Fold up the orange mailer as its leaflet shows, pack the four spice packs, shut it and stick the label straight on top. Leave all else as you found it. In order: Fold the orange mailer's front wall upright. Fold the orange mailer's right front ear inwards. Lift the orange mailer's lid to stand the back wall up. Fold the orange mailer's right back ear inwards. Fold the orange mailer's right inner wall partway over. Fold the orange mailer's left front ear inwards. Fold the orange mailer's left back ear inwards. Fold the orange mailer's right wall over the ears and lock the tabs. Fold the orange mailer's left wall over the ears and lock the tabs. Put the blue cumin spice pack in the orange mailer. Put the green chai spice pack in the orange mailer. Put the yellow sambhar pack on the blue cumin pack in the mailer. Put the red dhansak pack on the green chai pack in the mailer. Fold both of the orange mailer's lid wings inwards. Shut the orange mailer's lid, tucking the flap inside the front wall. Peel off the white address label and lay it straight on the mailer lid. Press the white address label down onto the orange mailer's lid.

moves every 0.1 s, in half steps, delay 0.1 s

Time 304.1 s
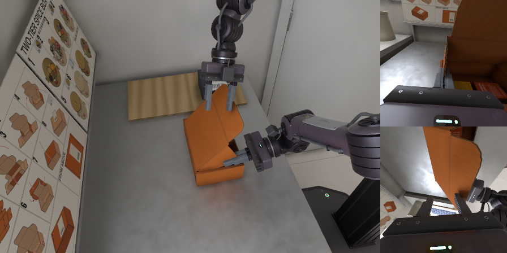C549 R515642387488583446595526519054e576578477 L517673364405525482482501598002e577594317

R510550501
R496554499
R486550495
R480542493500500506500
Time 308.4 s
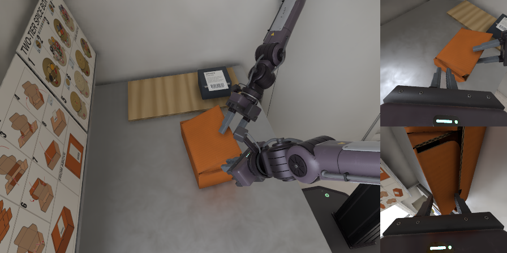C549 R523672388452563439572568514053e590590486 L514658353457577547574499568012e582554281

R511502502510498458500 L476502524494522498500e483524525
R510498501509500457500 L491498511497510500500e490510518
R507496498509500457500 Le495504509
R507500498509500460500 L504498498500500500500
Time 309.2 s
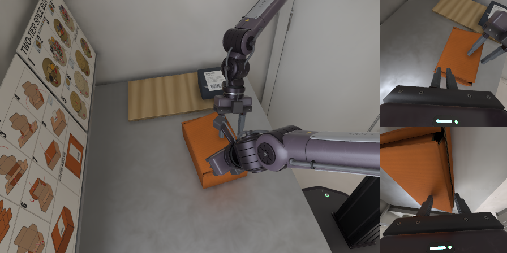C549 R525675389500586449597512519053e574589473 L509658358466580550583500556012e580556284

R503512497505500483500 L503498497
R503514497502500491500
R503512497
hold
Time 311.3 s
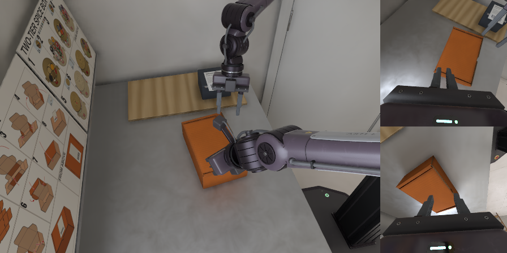C549 R522662409489593466596501473050e582581483 L509658358466580550582500557012e580557284

R488492574520558499500
R491492577520558496500
R494492577518558492500
R495496578518558489500
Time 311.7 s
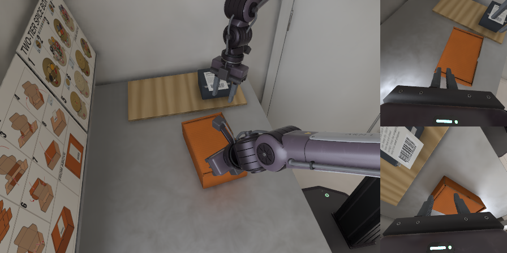C549 R520661424481597484579505438050e585579485 L509659358466580550582500557012e580557284

R495500578518558489500
R496502577516558488500e482494487
R499502577516558488500e476480485
R501500575515556486500e473472482
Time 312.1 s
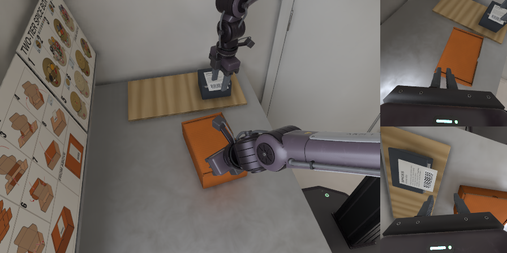C549 R518662442488599503544508411050e584578484 L509658358466580550582500557012e580557284

R502498561512546489500e478480483
R503498545509532492500e483488485
R504500522505518497500e482492487
hold
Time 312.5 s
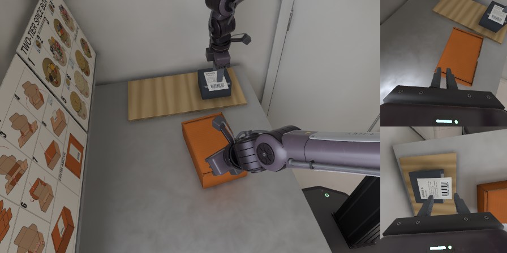C549 R518662454498599513516513402050e580574482 L509658358466580550582500557012e580556284

hold
hold
R505522497
R505544494e482506484
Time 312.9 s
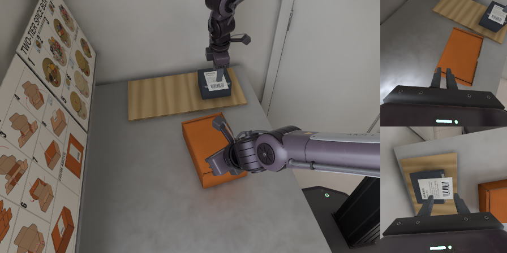C549 R518664454497599514515514402050e580574482 L509658358466580550582500557012e581557284

R505550494e479506482
R502546494500500500500
R504536495
R504522498
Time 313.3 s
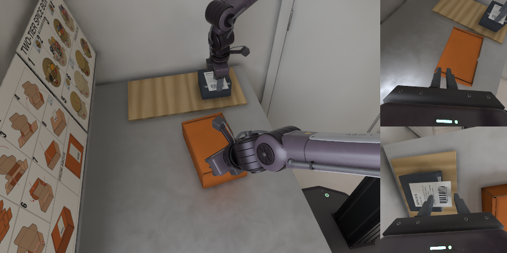C549 R518674453498599514515514402050e578575480 L509659358466580550582500557012e580557284

R503510505
R502500510
R501496508
R500494506
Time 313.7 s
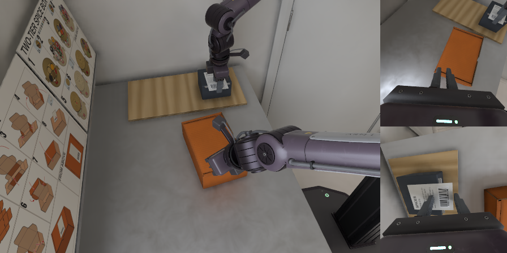C549 R518676455498599514515514402051e578576480 L509658358466580550582500557012e580557284

R500490506
R501486508
R499486510
R501486508
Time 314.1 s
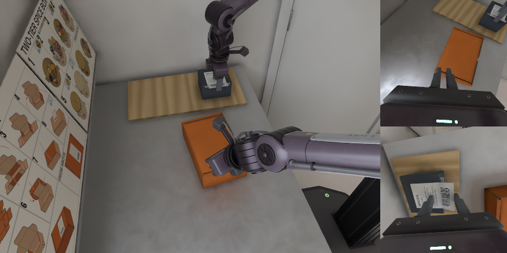C549 R518674456498599514515514402050e578575480 L509659358466580550582500557012e580557284

R503486505
R503486503
hold
hold
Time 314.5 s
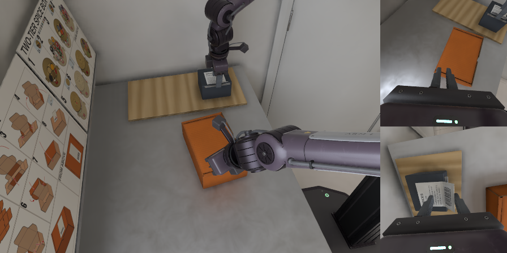C549 R518672458498599514515514402050e579574481 L509659358466580550582500557012e580557284

R501498498500500500460
R503498500500500500460
R504498498500500500460
hold
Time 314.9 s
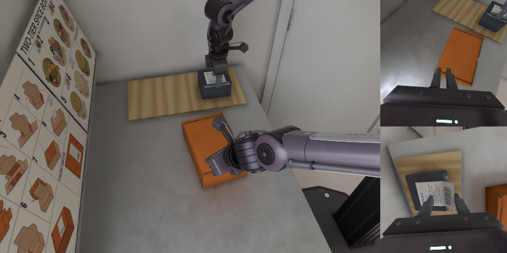C549 R518672458498599514515514402050e579575481 L509659358466580550582500557012e580557284

hold
R502500504502500501460
hold
hold
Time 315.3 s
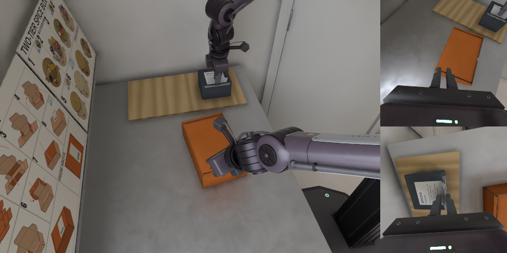C549 R518670456497599513515514402011e579574481 L510658357466579550582500557012e580557284

hold
hold
hold
hold
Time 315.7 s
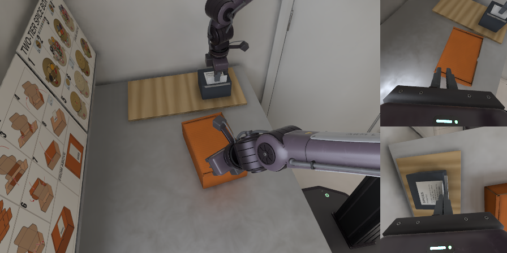C549 R518670457497599513515514402000e579574481 L509659358466580550583500557012e580557284

hold
R504508501
hold
R504504501
R505488504
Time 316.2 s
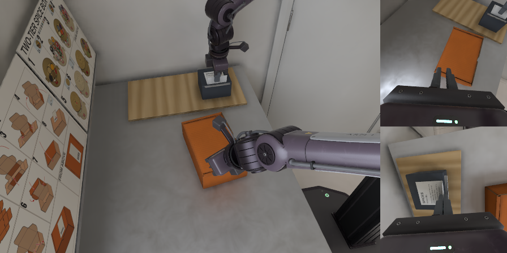C549 R518671457497599514515514402000e579574481 L509659358466580550582500557012e580557284

R503470508
R502450515
R501440520e503474505
R501434520e502460501 Le496504505
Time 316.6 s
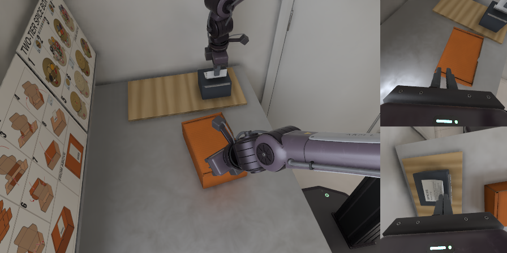C549 R517663460498599513515514402000e581573483 L509659358466580550582500557012e580557284

R500432518500498500500e503454500
R499442504502484501500e500462497
R499452486504468501500e495466493
R501472469504456501500e494472492
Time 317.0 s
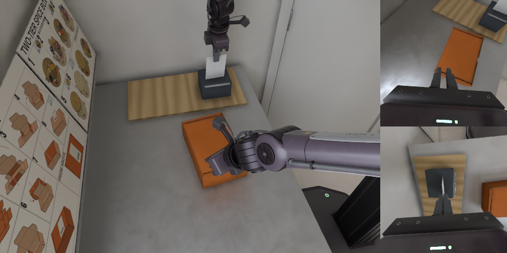C549 R517649462495599514527515405000e584562484 L509658358466580550582500557012e580556284

R501488456505448504500e494482492
R501494453505446504500
R503494452505446504500
R501494450505444504500
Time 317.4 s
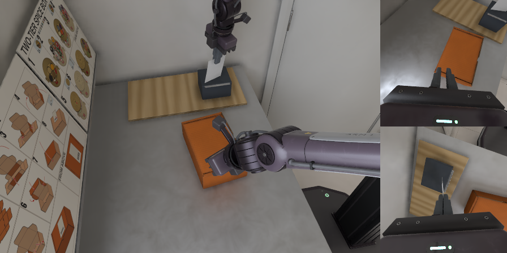C549 R516647452487598514562519424000e583559484 L509659358466580550582500557012e580557284

R501494450505444504500
R501496448505446507500
R502498443504446511500
R502500440502446513500
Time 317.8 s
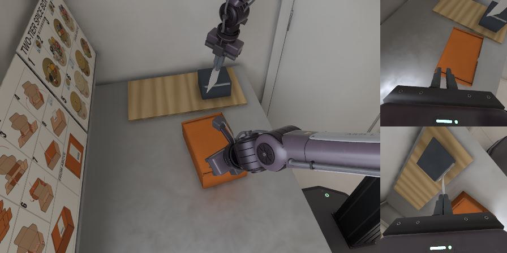C549 R516647440476597509587525457000e583559484 L509659358466580550582500557012e580557284

R502504438504448514500
R503508433504450520500
R501510429502452525500
R500514428500454530500
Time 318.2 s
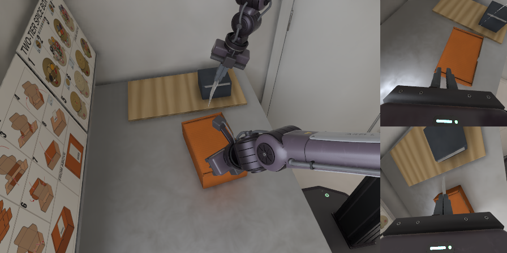C549 R516649426461592500592539494000e584561484 L509659358466580550582500557012e580557284

R501518426499458534500e506516505
R501524426496464541500
R500526433494470546500e515548516
R501524450493480544500e521554516
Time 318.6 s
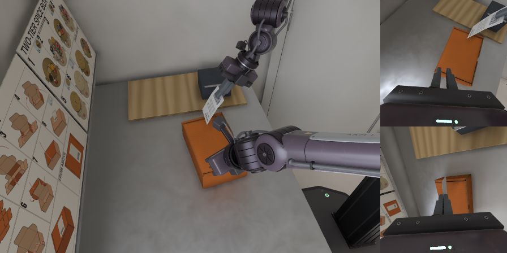C549 R515653412441579486578561515000e585565485 L509659358466580550582500557012e580557284

R501520466490490539500e516552512 Le497504503
R501518472490494536500e506554500
R501518474491496535500e494556489
R500518479491498535500e480558477
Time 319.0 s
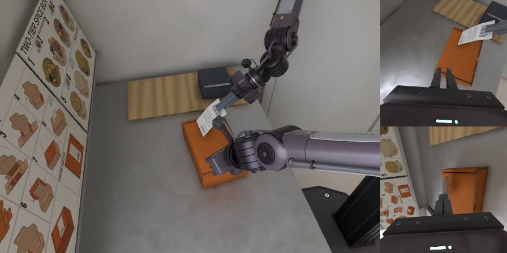C549 R515659403421556475554583516000e588579487 L509658358466580550582500557012e580557284

R500518482490500536500e475568468
R500522479487500542500e473590452
R503526476485500548500e473606434
R506522476486500546500e489606431
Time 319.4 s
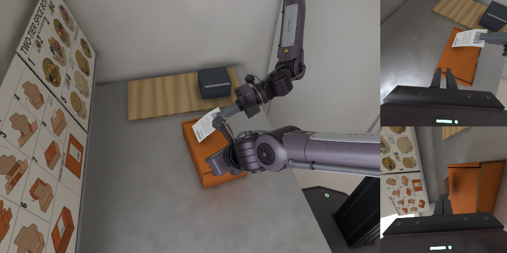C549 R515664399409528471527596508000e582597477 L509659358466580550582500557012e580557284

R506516478490500539500e506592444
R506510487494502524500e509560463
R505504494496502510500
hold
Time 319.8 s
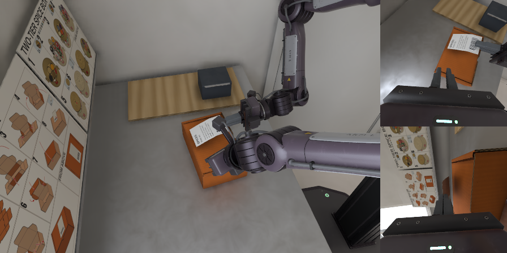C549 R515667396405509471508600503000e584610469 L509658358466580550582500557012e580557284

hold
R504500498 L500500503
R507504498500500503500 L496504523500498500500e492526509
R510512498e509520492 L487510548500494500500e486550519
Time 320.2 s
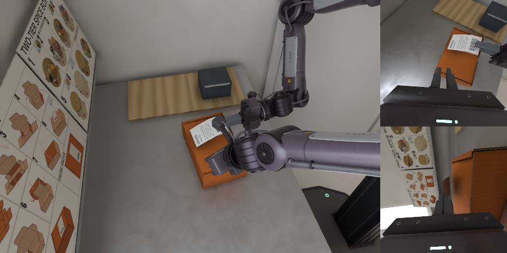C549 R516667396405508471508600502000e584611469 L508659360465580550582500557012e580559285

R508518499499500502500e514522493 L480518571500492500500e477556544
R506520500499500502500e512520492 L477520586500492500500
R503520500e511518491 L476522594500492500500
R503518500e509516492 L475526592500490503500
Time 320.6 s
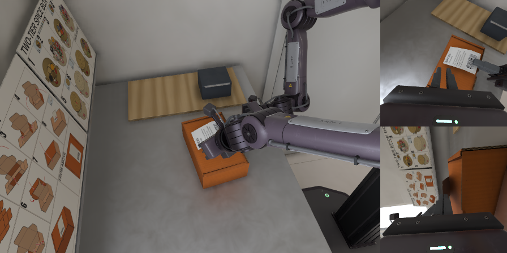C549 R517671396405507471507600502000e586614468 L504663375463580548579500561012e576567293

R503510500 L479540578
L485550559500496500500
L491544535
L497532513
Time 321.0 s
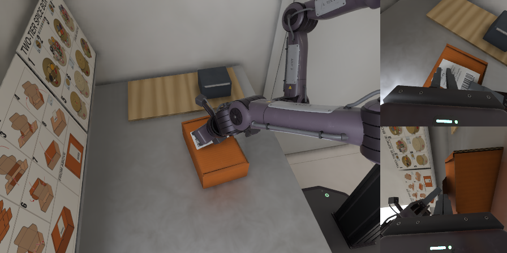C549 R517673396405507471506600502000e588617467 L499673392461580546576500565012e573577312

L500524500
L501518498
L504510498
hold
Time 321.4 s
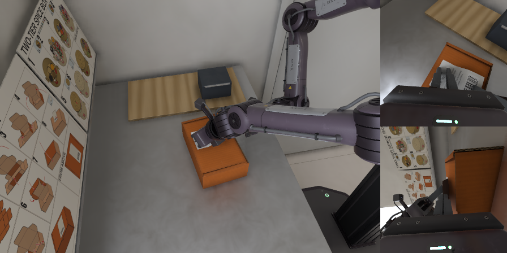C549 R516673396404507471507600502000e588616467 L498677393461579546576500565012e574582316

hold
R500498500500500500500
hold
hold
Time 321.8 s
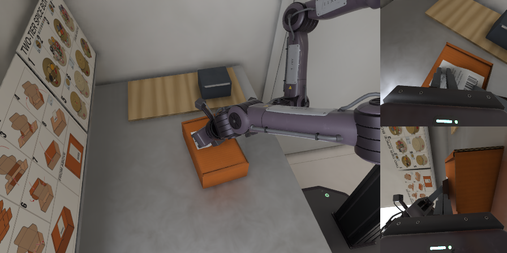C549 R516673396404507471507600502000e588616467 L498677393460579546576500565012e574582316

hold
R501500498500500500512
hold
hold
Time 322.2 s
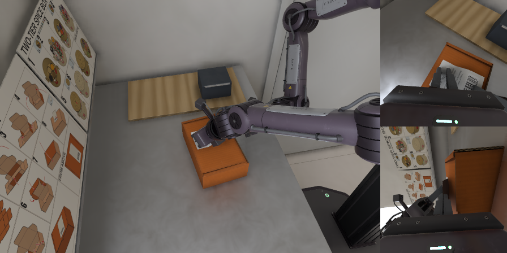C549 R516673396405507471507600502000e588616467 L498677393460579546576500565012e574582316

hold
R509498502
R529498507e519506512
R542498516501500498518e533504523
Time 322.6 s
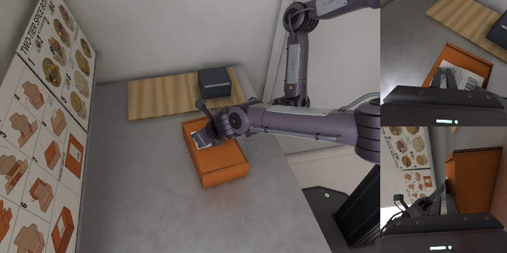C549 R519673396404507471507600502012e589617468 L498677393460579546576500565012e574582316

R543490530502500494500e534488540
R533480548503500487500e531460559 L505504497
R523470571506498478500 L511488499
R515458585508498473500 L523478504
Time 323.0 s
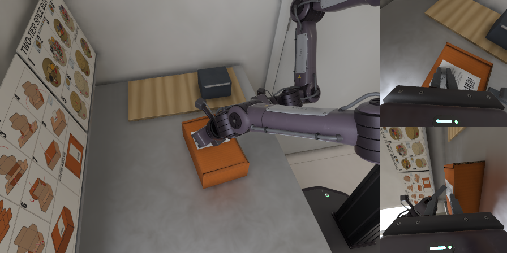C549 R526670408406518471517598505030e597608481 L499676393461580546576500565012e574581315

R516454591511498470500 L540480509
R520456584509500471500 L549496508
R518464567507500477500 L536512505
R511476545503500484500 L517518502
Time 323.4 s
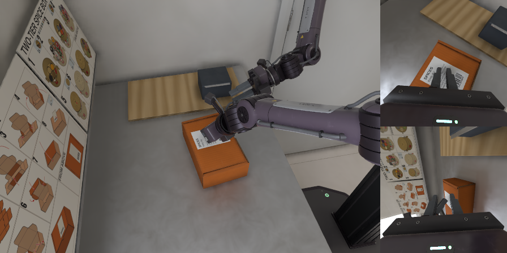C549 R529661426412539473537592512030e609582496 L507675395461580546576500565012e573579312

R503490521 L506520500
R499498504501500498500 L501516498
L505512497500500500500
L507506498
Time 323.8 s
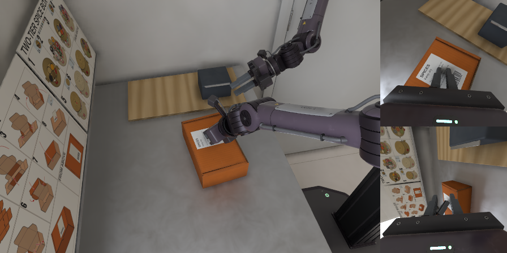C549 R529659429413542474540591512030e611578498 L507677396460579547576500565012e573581312

L511490499
L524480503
L539480507
L547494510
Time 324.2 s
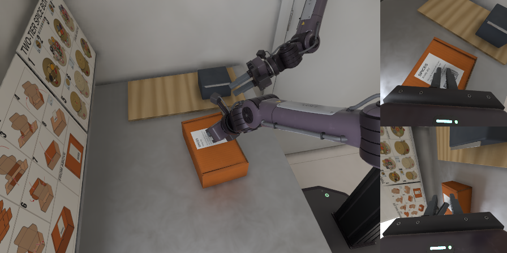C549 R529660429413542474540591512030e611579498 L510675396461580546576500565012e573579311

L535508509
L520520504
L509522502
L503514500
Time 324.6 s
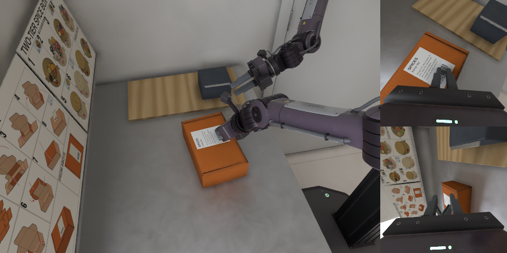C549 R529660429413542474540591512030e611578498 L516677398460579546576500565012e573579310

hold
hold
hold
hold
hold
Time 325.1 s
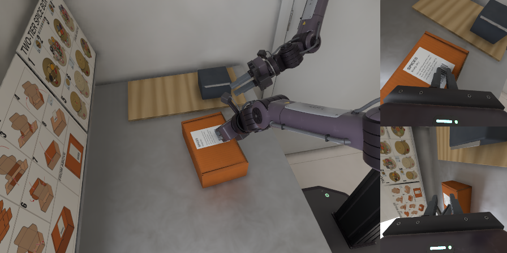C549 R529660429413542474540591512030e611579498 L516677398460579546576500565012e573580310

R500500500
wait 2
L504488495
L506466490498500499518
L509446471
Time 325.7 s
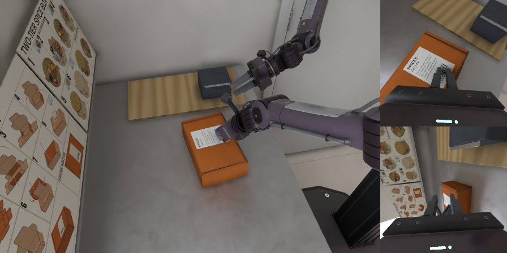C549 R529660429413542473540591512030e611579498 L517676398461580546576500565012e573577309

L520444443
Re497500500 L526456425e511454430
L530468414e517464427
L528474413e524468425
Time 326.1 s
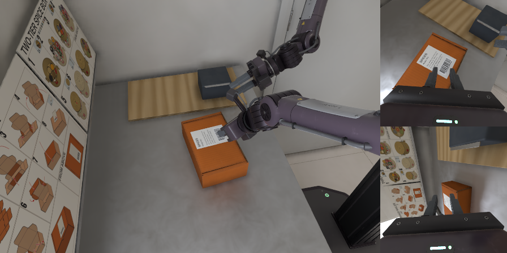C549 R529660429413542474540591512030e611578498 L520666387460580546576501565030e575569297

L527476412e529472424
L528478413
L530476414e546494415
L530476414
